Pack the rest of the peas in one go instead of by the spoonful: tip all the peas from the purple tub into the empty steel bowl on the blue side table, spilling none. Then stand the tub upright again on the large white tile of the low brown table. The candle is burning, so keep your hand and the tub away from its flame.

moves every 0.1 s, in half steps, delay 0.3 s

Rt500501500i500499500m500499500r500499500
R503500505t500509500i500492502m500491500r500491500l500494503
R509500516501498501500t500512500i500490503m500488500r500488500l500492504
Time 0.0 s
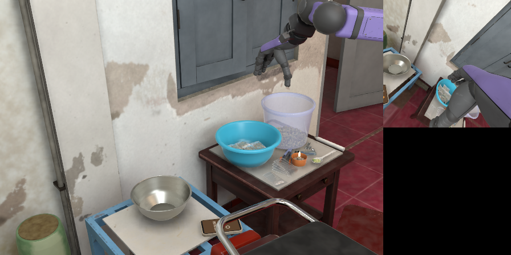C528 R553616543500600499438501578093t515490622i521603619m504605623r487605619l472601598e640577508

R520502534501496501500t500511500m500488500r500489500l500492504
R533504553503494503500t500511500i500492502m500488500r500490500l501494503
R543504573502494504500t500504500i500491501m500495500r500496500l501493503
R552506583503492505500t500503500i500495501m500495500r500496500l500497501
R555504592506490505500t500501500i500496500m500497500r500497500l500496501
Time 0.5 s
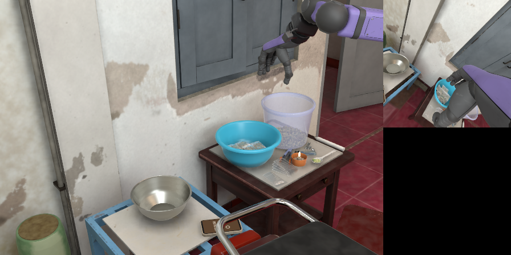C528 R556616548500600500436500577076t515502622i521594622m504592623r488593620l472594603e642578510

R557504593506490505500t500502500i500498500r500496500
R552504592503490505500t500503500
R552506589503490505500t500501500i500499500
R552504586505492507500t500506500i500496501m500498500
R552504583505492507500t500501500i500499500m500499500
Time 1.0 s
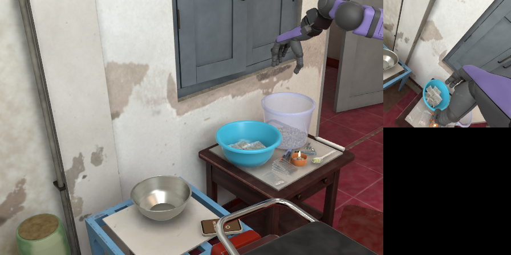C528 R570617571495600504431494572063t515507622i521585623m504585623r488586620l472587605e659585518

R549504583505490507500i500501500m500500499l500498501
R552506586504490504500m500501500
R552504589504490504500
R554504590503488505500l500501500
R555504592505488507500
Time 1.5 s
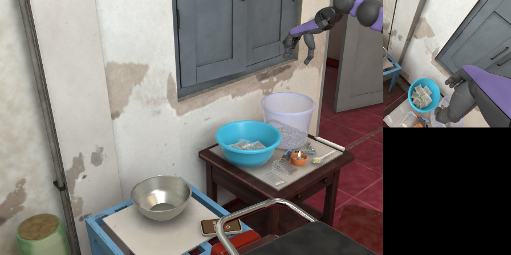C528 R584618594491599507426489566059t515510622i521584623m504584623r488585620l472586605e673588522

R556506590503488505500
R555506589503490505500
R554504593504490504500
R553504587504490504500
R547502579504492504500
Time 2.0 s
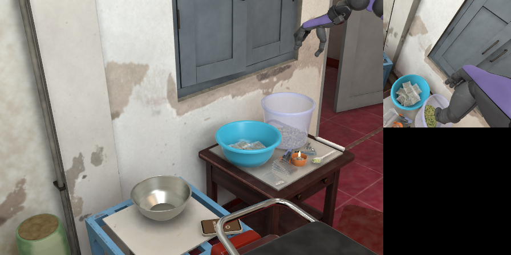C528 R598620618486599509420483558060t515510622i521585623m504585623r488585620l472586605e675586533

R539504564503494503500
R525504544503496503500
R514500526501496501500
R506500511
R502500504500500500500
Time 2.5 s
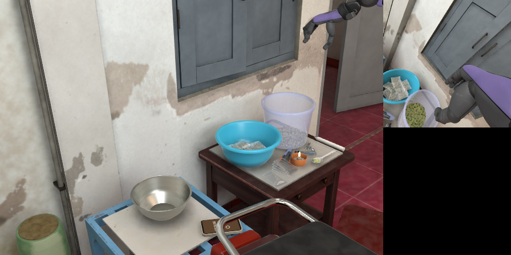C528 R610621637482598511417479552060t515510622i521585623m504585623r488585620l472586605e677581550

hold
hold
hold
R499506499e500508500
R499518499e500518500
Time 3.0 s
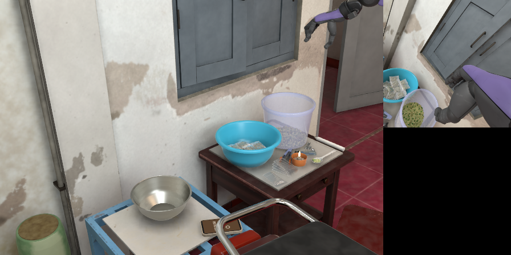C528 R612621640481597511417478551060t515510622i521585623m504585623r488585620l472586605e677579553

R500530500e500530500
R500538500e500538500
R500546500e501544499
R500554500e500546497
R500554500e501546499
R500548500e500544500
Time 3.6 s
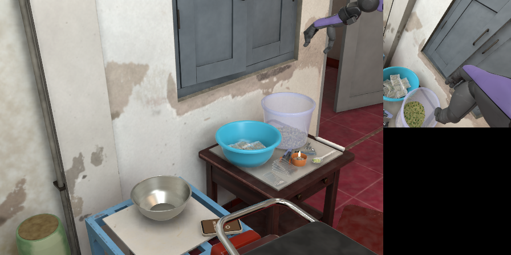C528 R612627640481597512417478551060t515510622i521585623m504585623r488585620l472586605e677585553

R500542500e500542500
R500540500e500542500
R500542500e500542500
R500540500e500542500
R500542500e500542500
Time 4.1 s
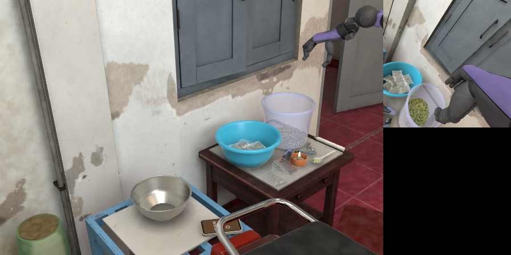C528 R612639640481597512417478551060t515510622i521585623m504585623r488585620l472586605e677597553

R500540500e500542500
R500542500e500542500
R500542500e500542500
R500542500e500542500
R500540500e500542500
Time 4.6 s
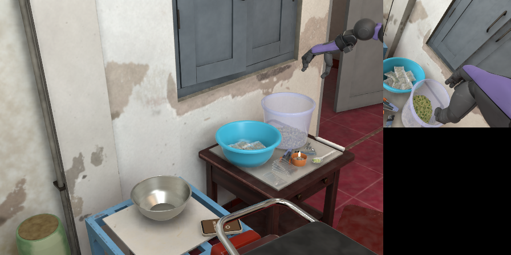C528 R612651640481597512417478551060t515510622i521585623m504585623r488585620l472586605e677608553

R500542500e500542500
R501542501e500542500
R500540500e500542500
R500540500e500542500
R500542500e500542500
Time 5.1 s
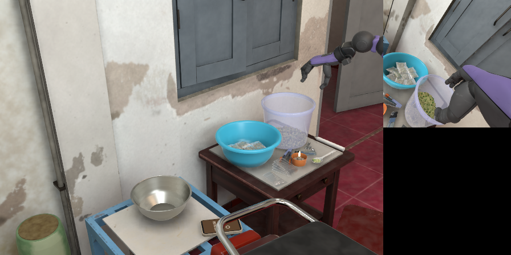C528 R612662640481597512417478551060t515510622i521585623m504585623r488585620l472586605e677619553

R500540500e500542500
R500532500e501542501
R500520500e500532503
R500510500
hold
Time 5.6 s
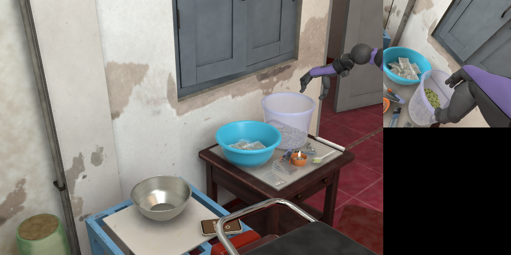C528 R612673640481597512417478551060t515510622i521585623m504585623r488585620l472586605e677630553

R500502500
R500502500
hold
Rt500503500i500501500m500497500r500499500l500498501
R500506500t500512500i500493500m500489500r500490500l500490502
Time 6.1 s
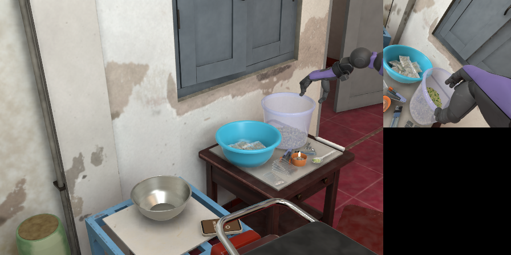C528 R612675640481597512417478551060t515510622i521585623m504585623r488585620l472586605e677634553

R500512500t500512500i500492500m500488500r500489500l500489502
R500524497i500493500m500487500r500489500l500489502
R499536499t500504500i500494500m500489500r500488500l501489501
R500550497t500503500i500494500m500494500r500494500
R500556500t500503500i500489500m500496500r500494499l500496500
R499560501t500503500i500491500
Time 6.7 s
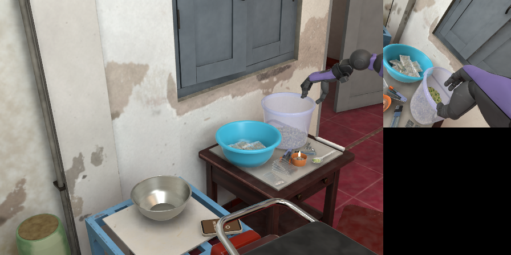C528 R612678640481597512417478551040t515521622i521578623m504573623r488575620l472575607e677634552

R497562503t500505500r500498500
R497560503t500506500
R497558503t500505498i500497499m500498499l500499500
R496550504t500503500i500499500m500499500
R496544504t500501500
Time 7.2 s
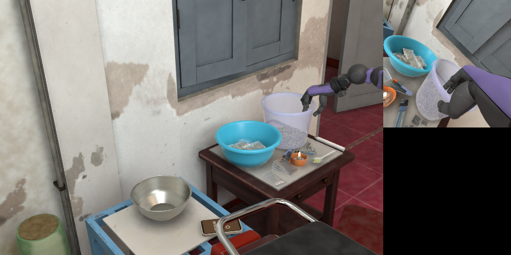C528 R611692640481597511417478551026t515525622i521566623m504566623r488566619l472568608e677634552

R497534503i500501500m500501500
R499526501
R500520500
R500512500
R499506499
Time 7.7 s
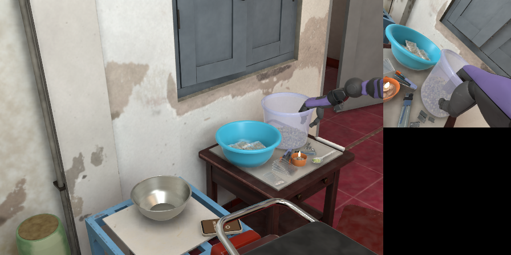C528 R610705641481597511417478551020t515530622i521565623m504565623r488566620l472567608e675632557

hold
hold
Rt500503500i500496499m500498500r500497500l500496500
Rt500505500i500493499m500495500r500494500l500494500
Rt500505500i500495499r500494500l501493500
Rt500505500i500502500m500495500r500494500l501493500
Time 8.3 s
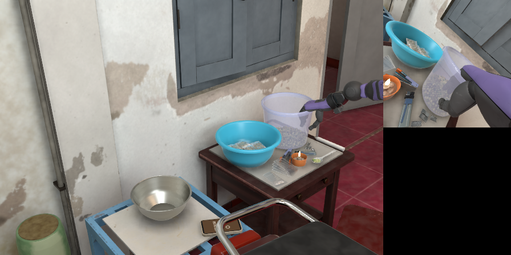C528 R610707641481597511417478551020t515530622i521565623m504565623r488566620l472567608e674631558

Rt499504500m500495500r500494500l500493499
R501502499t499504500m500495500r500494500l500494499
Rt500505500i500501500m500495500r500494500l500501500
Rt500505500m500495500
Rt500505500m500497500
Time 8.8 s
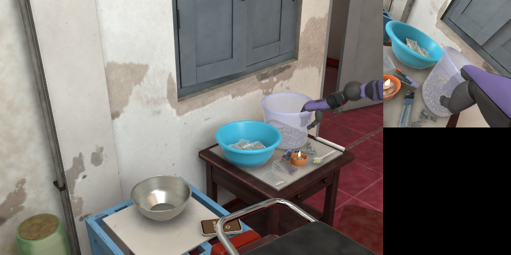C528 R610707641481597511417477551009t515537622i521563623m504558623r488557620l472556607e674631558

Rt501505497i500496499m500499499r500500499l500502500
Rt502515492i499489498m500496497
Rt504525485i499484495m501492495
Rt504526484i499484495m501490495r501496498l500501500
Rt503524486r501494498
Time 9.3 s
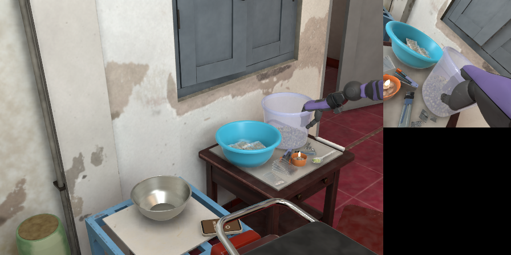C528 R610707641481597511417477551001t515543622i521562623m504555623r487554620l473559607e674631558

Rt501516492i500490497m500493497r501496498l500501500
Rl500501500
Rl500501500
Rr500497499l500502500
R500498500
R500492500
R500478500
R500462500t501519490i500488497m500492496r501496499l500501500
R499440501t502523487i500487496
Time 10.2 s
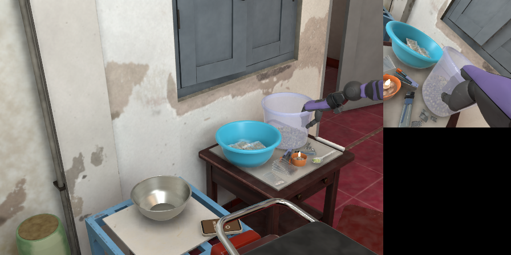C528 R610707641481597511417478551000t516544621i521560622m504554623r488553619l473562607e674631558

R497424503t502526485i499486496m501492496
R497408500503502503500r500498499
R499404499503504503500
R494406495501510501500l500501500
R487410494501516501500
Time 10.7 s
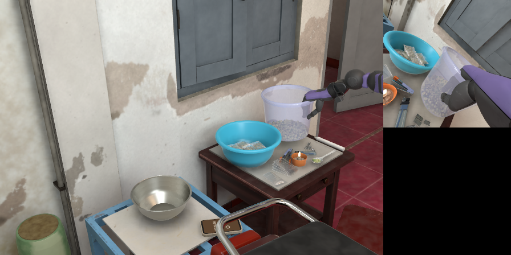C528 R610694641481598511417479551000t516543621i521559622m504553622r488552619l473563607e675633554

R477412490501524501500
R474416487501530501500
R475424486501530501500r500496498
R478434489501528501500
R484450491501522501500
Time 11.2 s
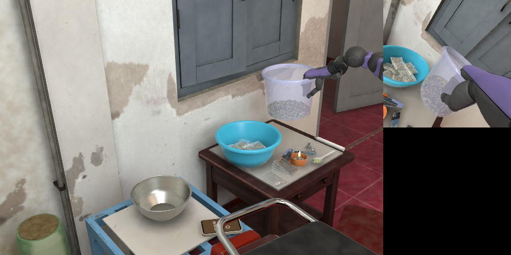C528 R607671639484598514425479563000t516543621i520558622m505553622r488553619l473564607e675636548

R490466494501514501500
R496482496503506500500
hold
hold
hold
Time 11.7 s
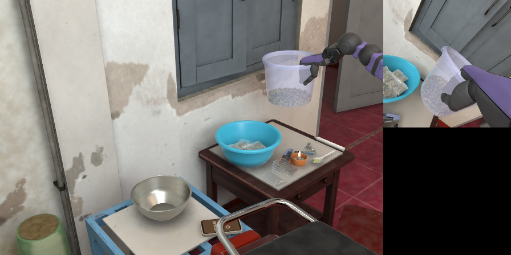C528 R603658636486598516439479576000t516543621i520558622m505553622r487552619l472564607e671637543

R500498503504500501500t501526485
hold
B500505500
R500496500503500503500 B500516500
B500529500
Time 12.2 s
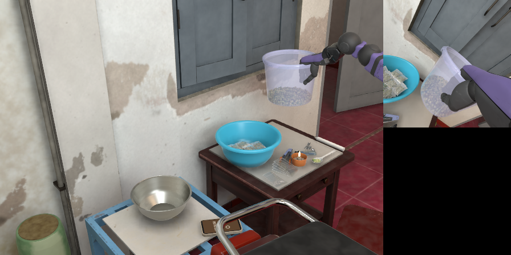C528 R603657637487598517439479576000t516543621i520558622m505553622r487552619l472564607e671637542

B500542500
B501552499
R497498500 B501559499
B500564499
B500566500
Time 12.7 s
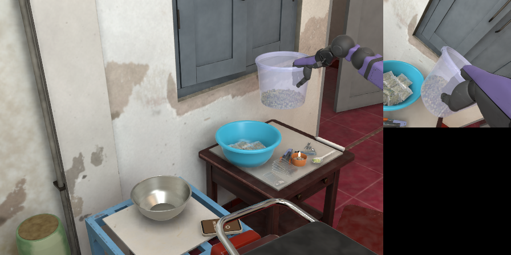C528 R595657630486598517439478576000t516543621i520558622m505553622r487552619l472564607e663637535

Rt500526485m500493497r501497499 B500565500
B500560500
B501553499
B501544499
B500533500
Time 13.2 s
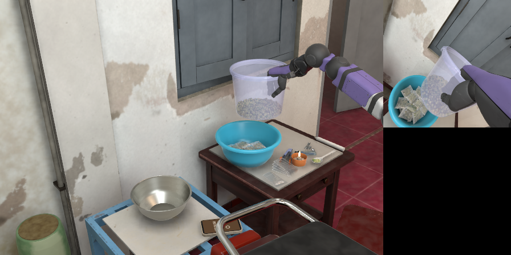C528 R566657608486598517439478576000t516543621i520558622m505553622r487552619l472564607e637637515

B499520500
hold
hold
R502496504
hold
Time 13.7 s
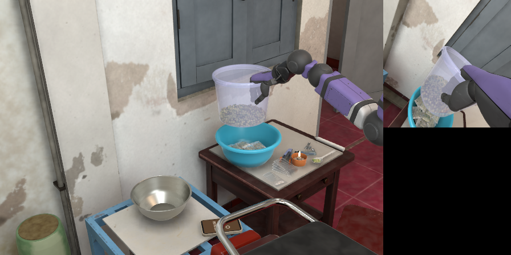C528 R552658596486598517439478576000t516543621i520558622m504553623r488552619l472564607e620637502

hold
hold
Rt499525485
hold
hold
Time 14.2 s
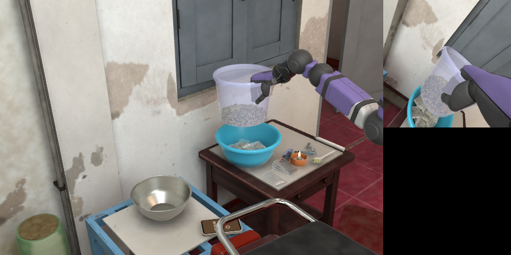C528 R552657597486598517439478576000t516543621i520558622m504553623r488552619l472564607e620637502

hold
R490496494500502503500
R479494484495504506500
R458490468488508511500
R442486457482512514500
R424484444478514515500
R415484436476516518500
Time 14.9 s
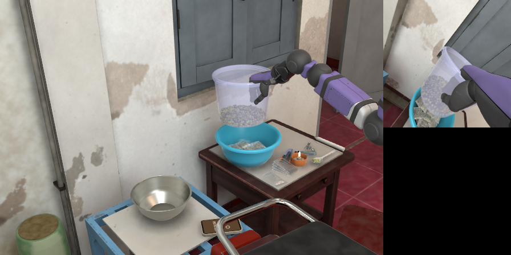C528 R550657595485598515441479578000t515543621i520558622m504553623r488552619l472564607e620637501

R414486434471516520500
R412486433471518520500
R414486434471518520500
R411488432471518520500
R414490432471516520500t499525486r500499500
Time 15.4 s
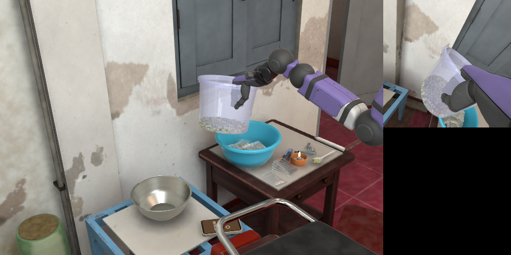C528 R531654580472596497454490588000t515543621i520558622m504553622r488552619l472564607e613636500

R412488433473516521500
R412490433473518521500
R414492432471518520500r500501500
R414492432471518520500
R412494433471518520500
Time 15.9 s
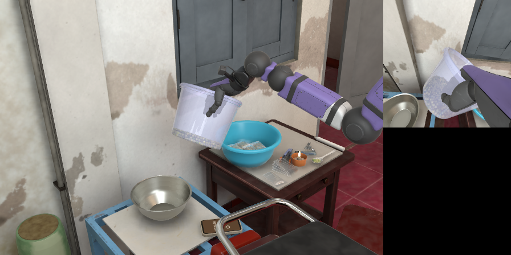C528 R507651561454586478470508595000t515543621i520558622m504552622r488551619l472564607e604634499

R412494430471518520500i501486495r500498499
R412496430471516520500
R414496432470518522500
R414496432470518522500
R412496430471518520500t498523487m500494497
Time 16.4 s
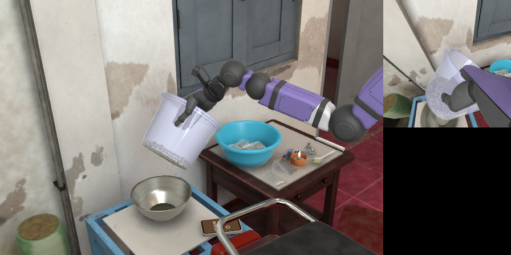C528 R483650543435568467483529594000t515544621i520559622m504552622r488551619l472564607e594630495

R411498429471518520500
R411500429471518520500
R415500430471516520500
R423500437474516517500
R433500446478514515500
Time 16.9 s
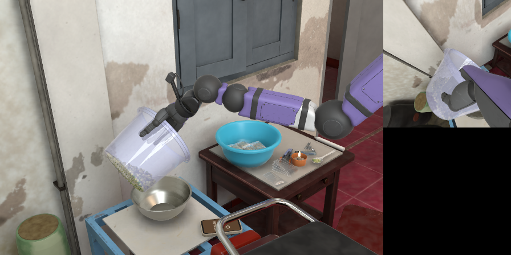C528 R461649526420548463490549586000t516544620i522560622m504553622r488550618l472564607e582625491

R451500459484510512500
R470500476491506508500
R487498491t497522488m501494497r501498499
R496498499499502501500
hold
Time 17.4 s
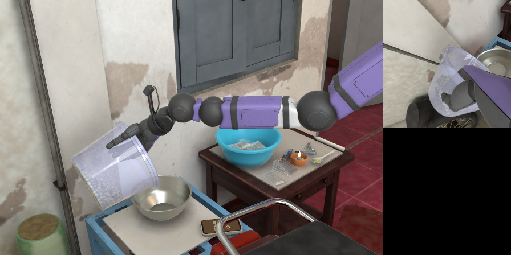C528 R439648509409525467492568573000t516544621i522560622m504553622r488550618l472564607e570616485

hold
hold
hold
hold
hold
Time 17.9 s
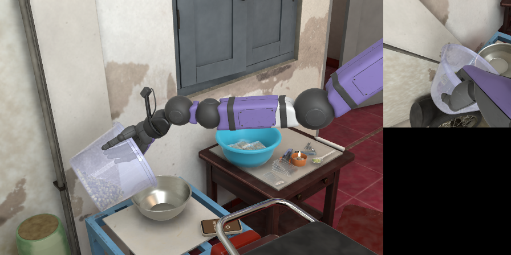C528 R438649508408523468492569572000t516544621i522560622m504553622r488550618l472564607e569614485

hold
hold
hold
R500498500497498503500
R501498501496498504500
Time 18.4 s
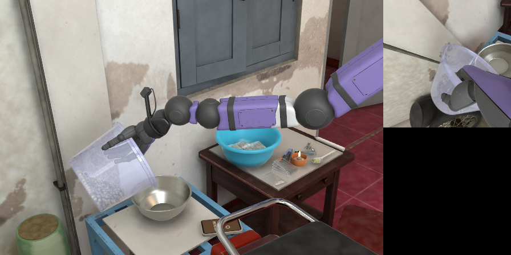C528 R438649508408523468492569572000t516544621i522560622m504553622r488550618l472564607e569614485

R506500502495500509500
R510502504494500513500
R516506506491498516500
R522510511488498519500
R526512513490498520500
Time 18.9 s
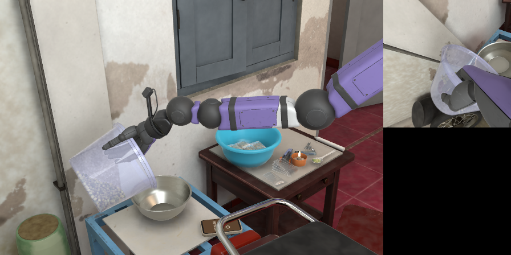C528 R438648508408520467490571570000t516544621i522560622m504553622r488549618l472564607e570616485

R528514514490500520500
R526512515491500519500
R524508516491500516500
R521504513492500515500
R518502510494500513500
